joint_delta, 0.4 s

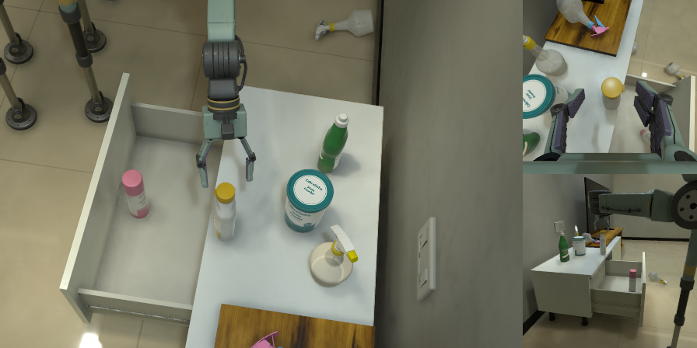R joints 45 93 86 55 94 58 -6, 410 -786 635, -5 -60 -80, -100 9 0, 81. Torso joints 365. Camera 276 -1373 1779, 16 45 -88, 98 -21 7

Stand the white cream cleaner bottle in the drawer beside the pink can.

R519481508471506481512500
